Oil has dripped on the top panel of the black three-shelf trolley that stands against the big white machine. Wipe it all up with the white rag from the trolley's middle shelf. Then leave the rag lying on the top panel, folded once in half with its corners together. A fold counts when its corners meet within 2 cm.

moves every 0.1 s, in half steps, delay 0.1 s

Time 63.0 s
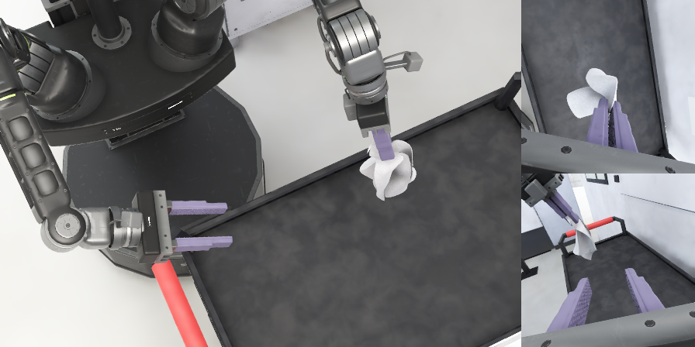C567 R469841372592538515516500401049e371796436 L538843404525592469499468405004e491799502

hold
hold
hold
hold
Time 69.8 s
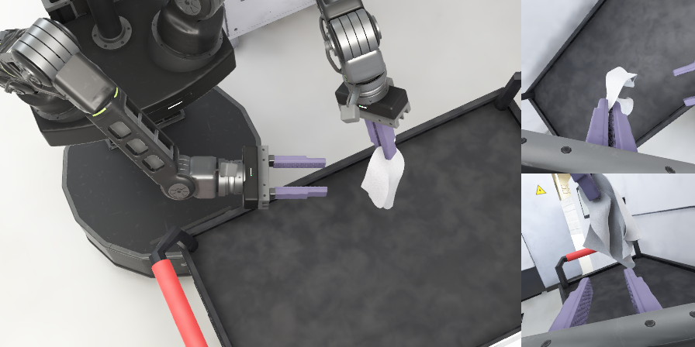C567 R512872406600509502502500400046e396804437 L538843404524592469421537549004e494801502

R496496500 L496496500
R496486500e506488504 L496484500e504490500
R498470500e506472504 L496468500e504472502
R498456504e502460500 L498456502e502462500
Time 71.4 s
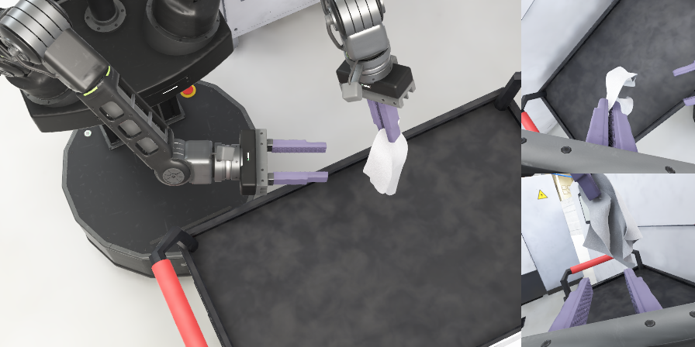C567 R512854406600509502502500400046e396787437 L538825404524592469421537549004e494784502

R513502507499502488500 L499494512498516498500
R525508510498506476503 L502488524498530496500
R529512512498508472500 L504484530498534496500
R529510512498508472505 L502484530498536494500
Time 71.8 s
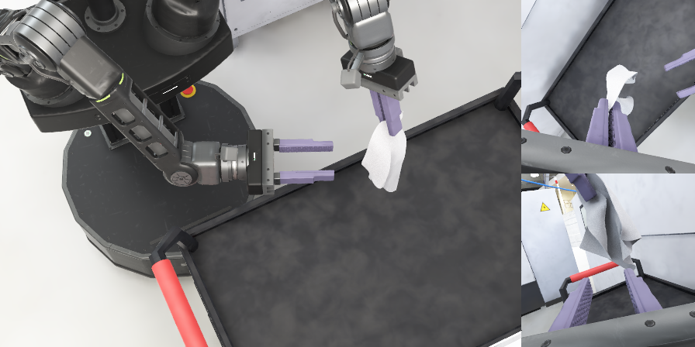C567 R516856407600498499499499400048e401790436 L539824407521591465430539559004e493783506

R527510510498508472500e542556471 L500486528498536494500
R525510510500508472500e533564461 L500486528498534494500
R525510510500508472500e533570463 L502486528498534494500
R525510512498506472503e531574465 L502486528498534494500
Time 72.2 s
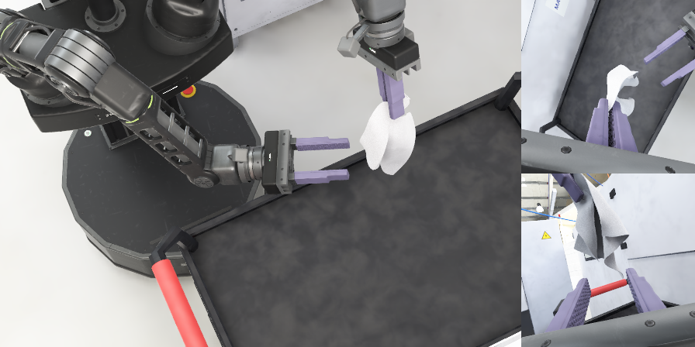C567 R523859409597477493493499400051e410803430 L540821413515590458450543575004e488780512

R519508511498504476500e517572459 L500488524498528494500e497498518
R515508511499502482500e502570452 L500492520498522494500e512506523
R513506509499502484500e494570452 L502492520498520494500e516510523
R513504509499502484500e495574458 L500488520496520494500e514510521
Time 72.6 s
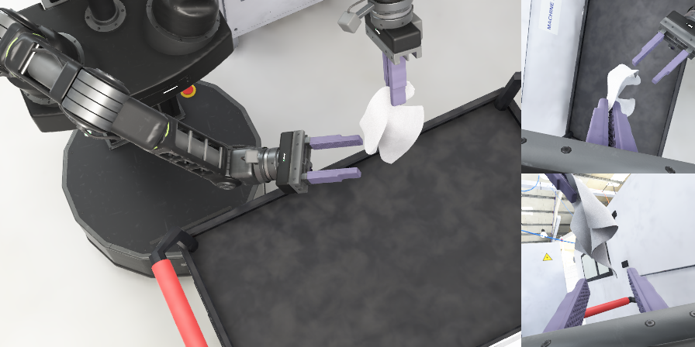C567 R528861411592461490489499401054e414818421 L541819418510588453468547582004e486779516

R511502507499502484500e496570468 L499490518496516496500e516512523
R502500504499500490500e499544482 L497494512498510498500
hold
R496498502 L494498502
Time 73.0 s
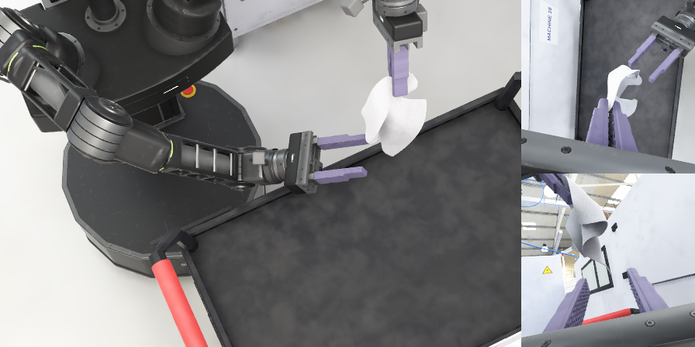C567 R531861412587453489488500401054e413832414 L542818420507587450478550584004e489781521

R498500500500500500500
hold
hold
hold
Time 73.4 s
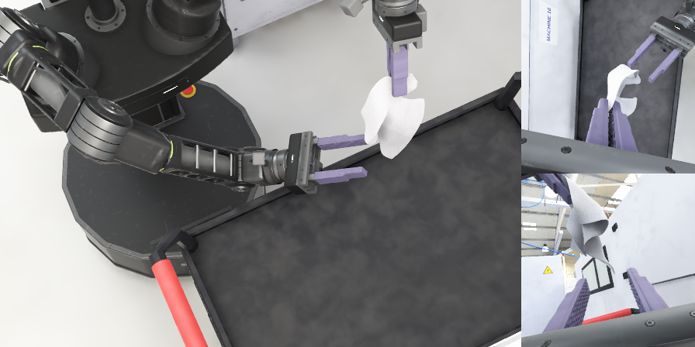C567 R531862412588453489488500401054e413832414 L542818420507587451478550584004e489781521

R496496500
L494498502
hold
hold
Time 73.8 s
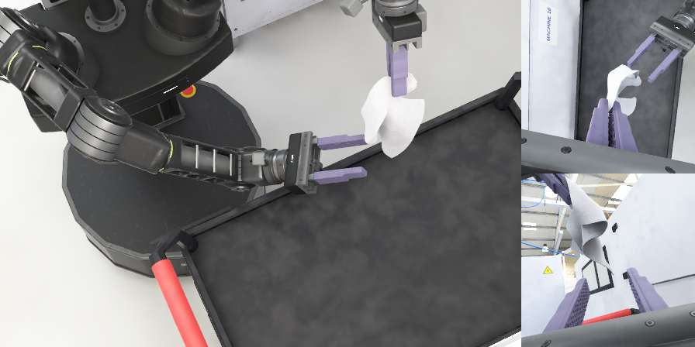C567 R531862412588453489488500401054e413832414 L542818421507587451478550584004e489781521

hold
hold
hold
hold
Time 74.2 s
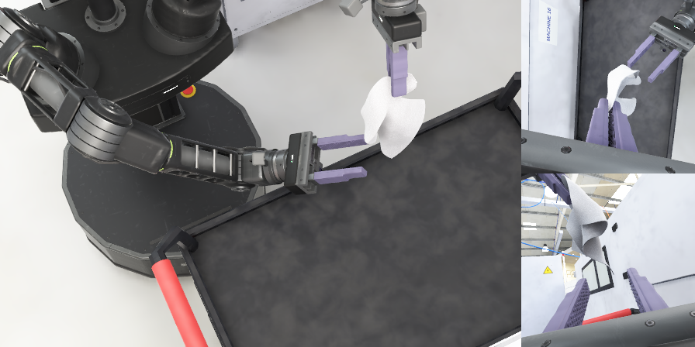C567 R531862412588453489488500401054e413832414 L541818421507587451478550584004e489781521

hold
hold
hold
hold
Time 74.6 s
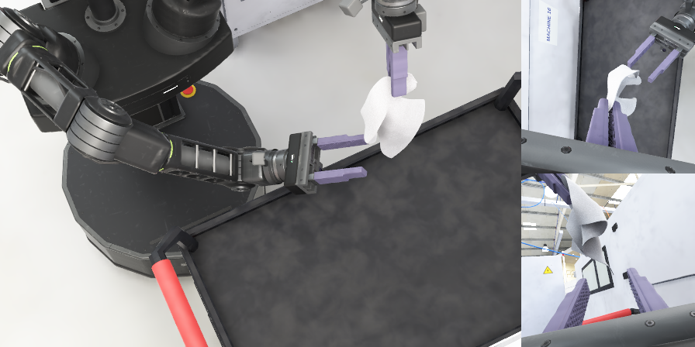C567 R531862412588453489488500401054e413832414 L541818421507587451478550584004e489781521

hold
R514484499498500494494e502518498
R530472494493498490492e506532498
R530474494493498490500e506536498 L496498500
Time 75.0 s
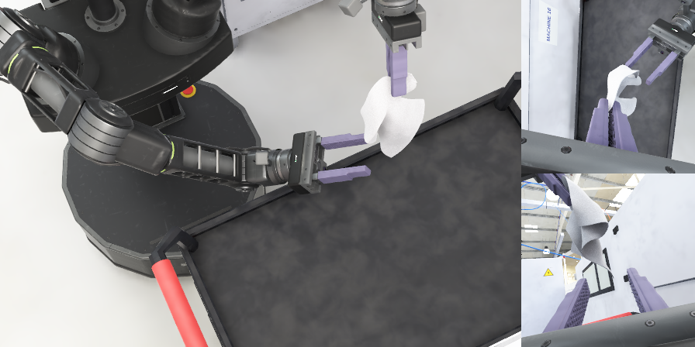C567 R533859412586450490488499401054e413834414 L541818421507587451478550584004e489781521

R524478496493500492500e502534496
R520482498495500492500e506532502
R518482499495500492500e508528505
R518482501495500492500e513524511
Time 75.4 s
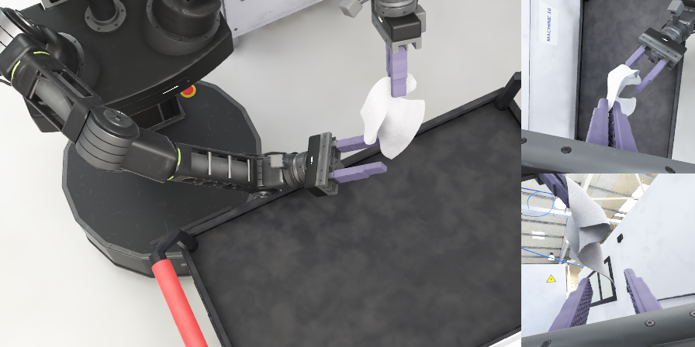C567 R539855411583445493488495401046e415841414 L541818420507587451478550584004e489781520

R516484499495500492500e513522513
Re504514506
hold
R496498502
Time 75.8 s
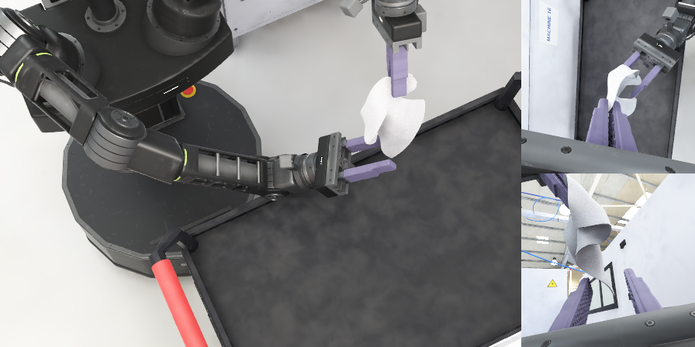C567 R542853410581441494488493401046e417846416 L541818420507587451478550584004e489781520

R498496500500500500460
R498498502500500500460
R496498502500500500460
hold
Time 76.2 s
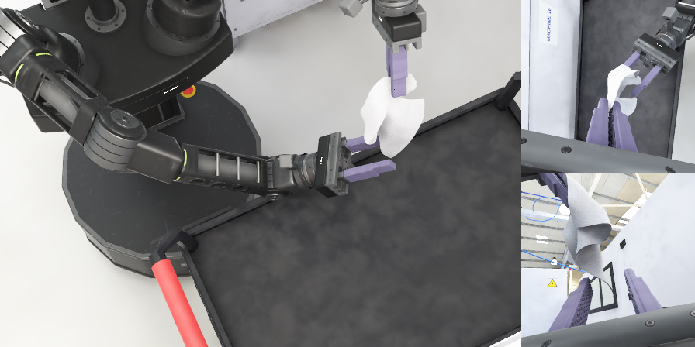C567 R542853410581441494488493401046e417846416 L541818420507587451478550584004e489781520

R496496500500500500460
R498496500500500500467
R498498500
hold
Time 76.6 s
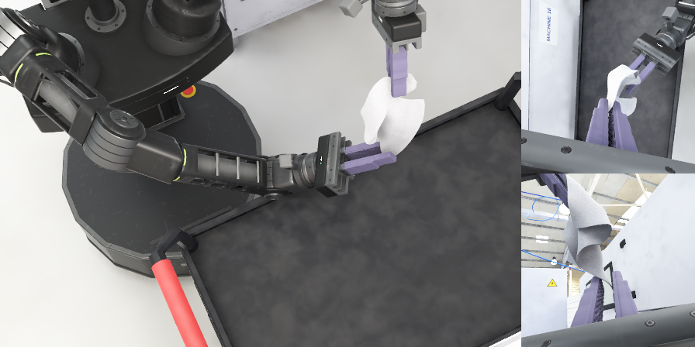C567 R543853410581442494488493401010e417845415 L541818420507587451478550584004e489781520

hold
hold
hold
hold
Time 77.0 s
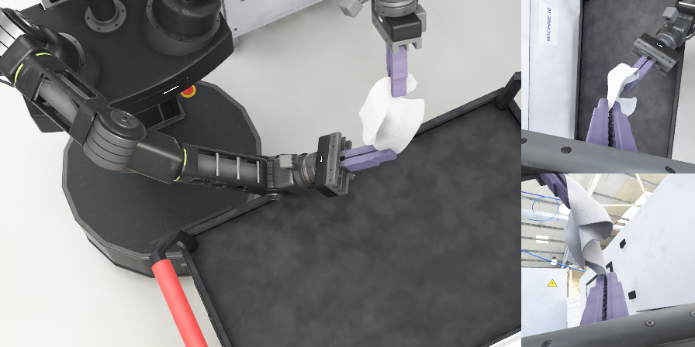C567 R543853410581442494488493401002e417845415 L541818420507587451478550584004e489781520

hold
hold
hold
hold
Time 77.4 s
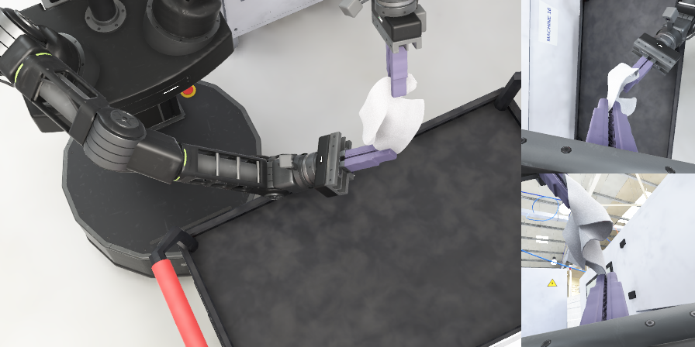C567 R543853410581442494488493401002e417845415 L541818420507587451478550584004e489781520

R496490498487510513500e483480481 L501502510
R496482494476518526500e464448471 L507506517e515508515
R496478494472518530500 L507504517e521514518
R496480494470518530500 L507506517e517514517
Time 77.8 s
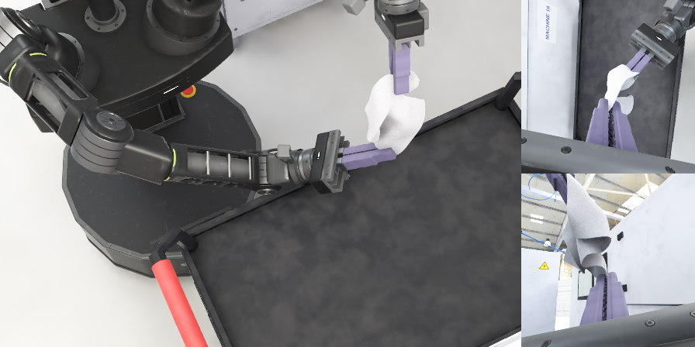C567 R542851409587451493481480404002e413840412 L543819422507587451478550584004e490782522

R496482494470518532500 L510506519e515514515
R496482494470516532500 L509506517e515514515
R495480492468514533500 L509506517e515512515
R493480492468512533500 L507506517e515512515
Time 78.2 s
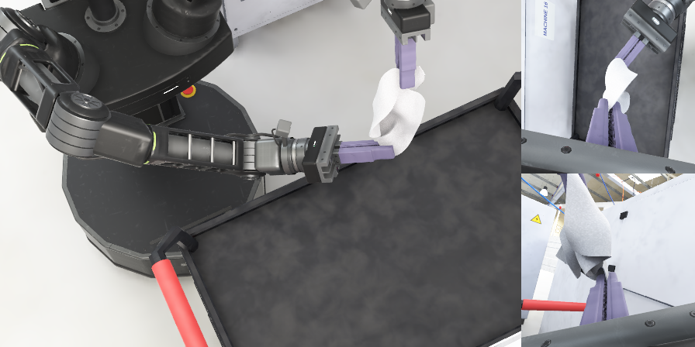C567 R542847408595472490477453414002e406822412 L546821426507587451478550584004e494785526

R494480494468510533500 L507506517
R493482492468510533500 L509506517
R493482492468508533500e488432547 L509504515
R494482494470506530500e490442547 L507506515500500500535
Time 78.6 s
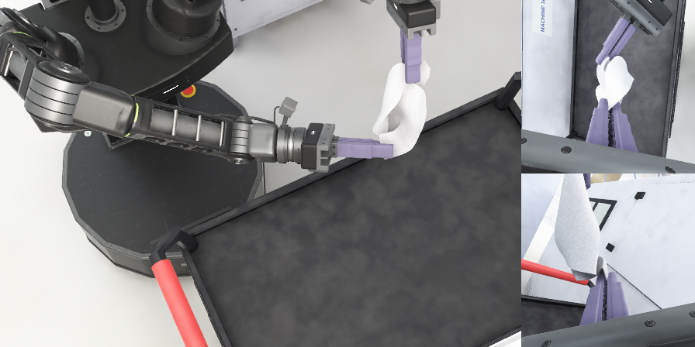C567 R541843406599493487486430430002e401806418 L548822429507587450478550584004e496787529

R494486496483504517500 L503504512
R496494498494502506500
hold
hold
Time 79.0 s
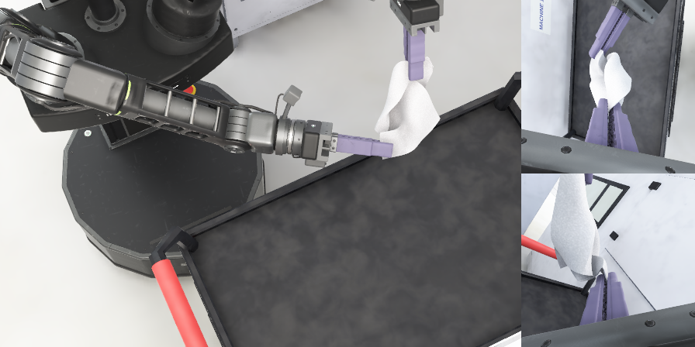C567 R541842405599503485493421439002e399798424 L550823431507587450478550584009e497788530

hold
hold
R496496502
R494496502498500500500 L496494504500500500507
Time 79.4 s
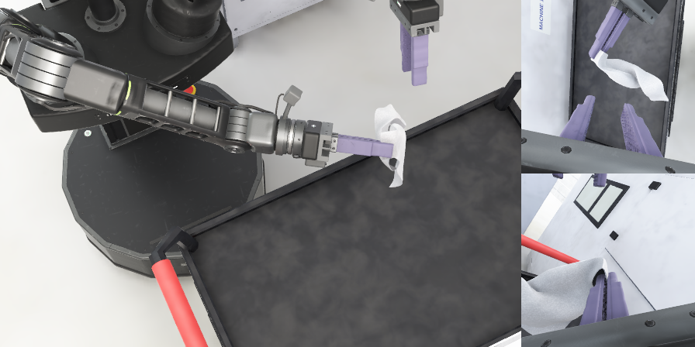C567 R541842405599503485493421439002e400798424 L550823431507587450478550584039e497788530

R488496499488502507500 L495472516500498500500
R480496498475504514500 L496456528500496502505
R478494496463506521500 L500476526499492510500
R483494491458508527500e515454585 L505504516497488516494
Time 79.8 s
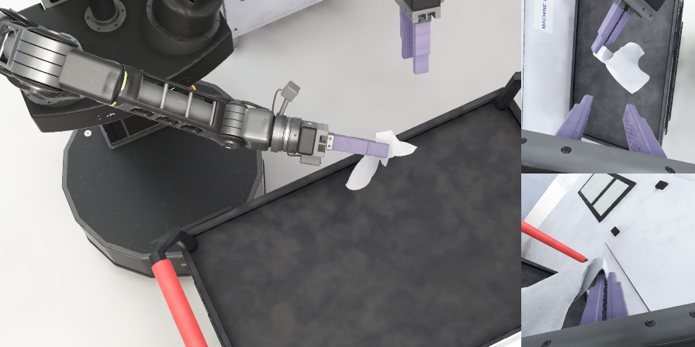C567 R538841405598508482498413450002e398795427 L550817435506587450475549583046e496788531

R489494487456508529500e526456608 L511524507496484520500
R491488485454508530500e524470602 L510534503496482522492
R491488485456506529500e521482587 L512540499496482522500
R491488487458504529500e522490577 L512542497496482524497
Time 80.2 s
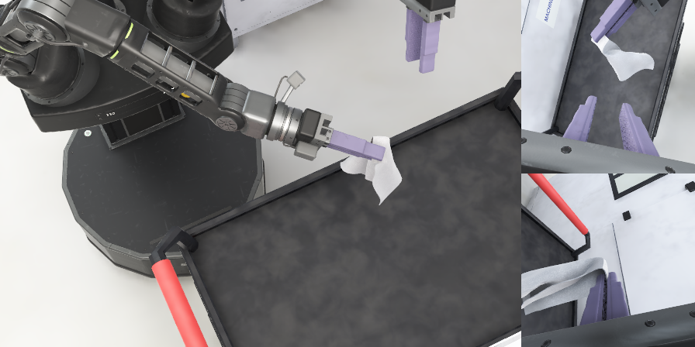C567 R536840402594522473518403482002e402786446 L553824436498586448457546578034e499790531

R491490487456504529500e524498578 L508542499496482524500
R491490487454504530500e528508580 L506540500496482522500e529534514
R489490487452504530500e530514578 L502540500494484523500e534544521
R489490487452502528500e530520576 L500540498492486523500e532546524
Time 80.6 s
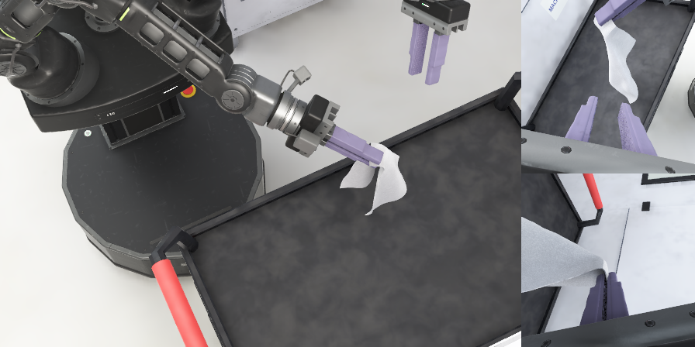C567 R534839399587532462539409513002e406785463 L555834435490583445439538569031e504795532

R489490487452502526500e532528574 L496538498490486523500e524542526
R489492487450502526500e531532568 L492536499488486523500e520542531
R487492485450502526500 L490536499488488523500e521552535
R487492485450502526500 L488536499486490523507e523562536
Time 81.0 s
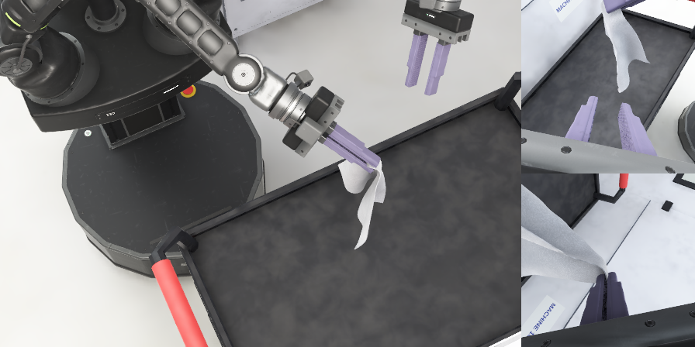C567 R532837395579532449557430544002e412790478 L554843435481575437425531559031e510805538

R487492487450502524500 L482544499482488527500e522582546
R487490489450504524500 L478552500476486532513e520604555
R485490489450504524500 L476556498475486536500e518622549
R485492489452504524500 L474556498475488540516e511632539
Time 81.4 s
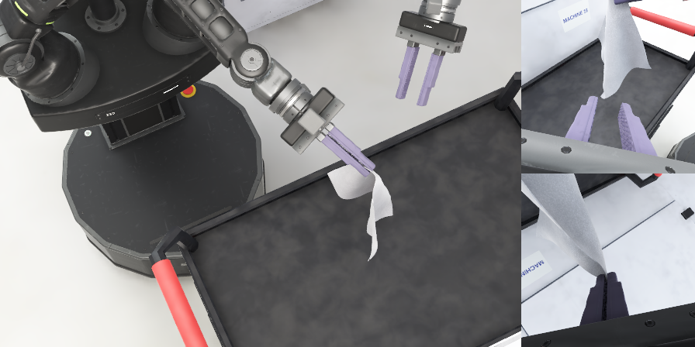C567 R530835392573525436568464564002e418800491 L551854434472559424414520547033e515823548

R487494489460504521500 L476548498477492536500e502620528
R489494491467504517500e511530517 L480538500482494529503e495600516
R491494493475504512500e515542519 L484528499488496521500e495576508
R492498495481504512500e515546519 L488520499491498515500e494554502
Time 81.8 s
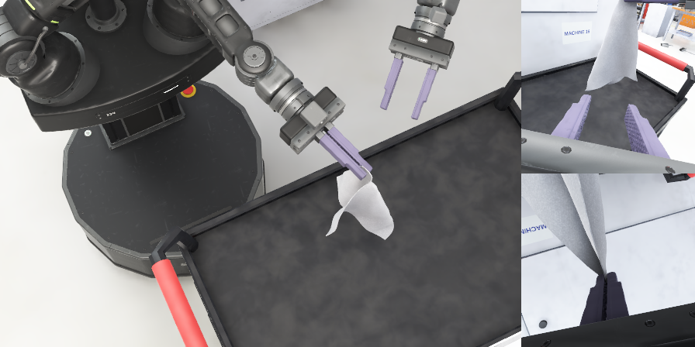C567 R528834390568517429573493568002e423811499 L547864434465538415408504540049e516849555

R496498500 L494510500497498508500e498532498
Le500512498
R494498498498500500500 L496498500
hold
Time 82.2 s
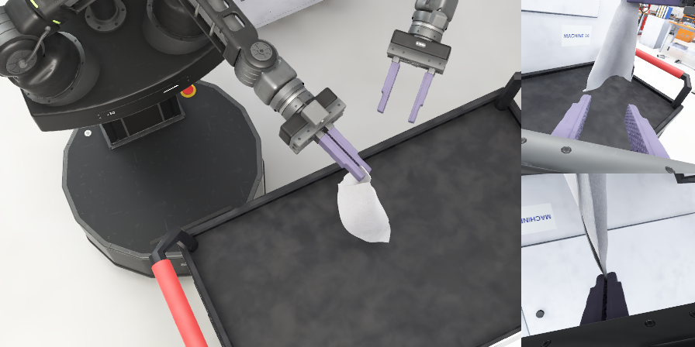C567 R528834390566515427574500567002e425817502 L546867434464534413408500538049e515856555

R498498502
R498498502
hold
L498498500
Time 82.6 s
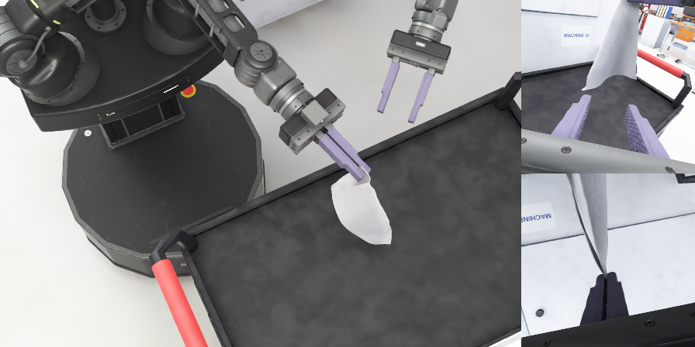C567 R528834390566514427574501567002e425818502 L546867434464535413408500538049e515856555

L500498500
hold
hold
hold
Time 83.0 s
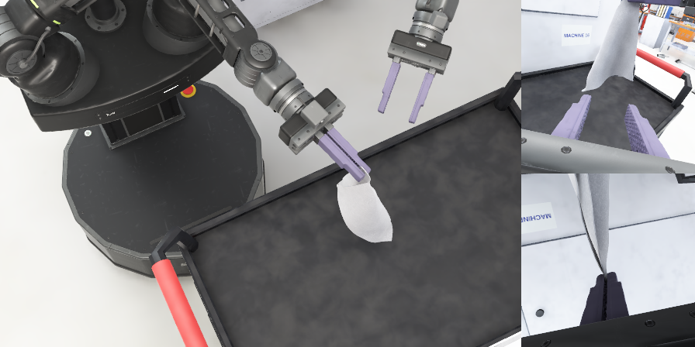C567 R527834390566514427574501567002e425818502 L546867434464535413408500539049e515856555

hold
hold
hold
hold
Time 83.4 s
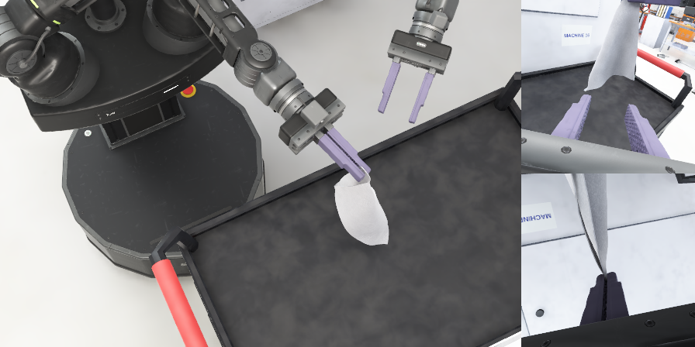C567 R527834390566514427574501567002e425818502 L546867434464535413408500538049e515856555

hold
hold
hold
hold
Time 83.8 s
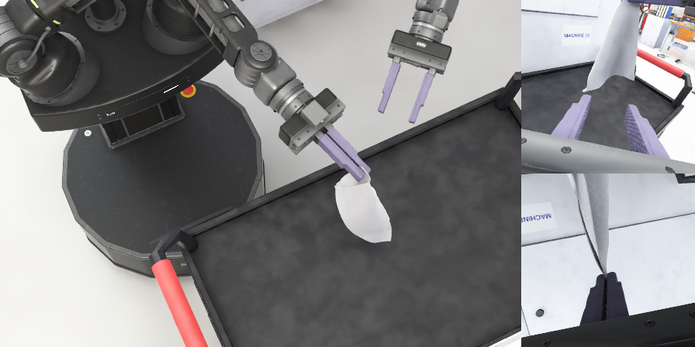C567 R527834390566514427574501567002e425818502 L546867434464535413408500538049e515856555

hold
hold
hold
hold
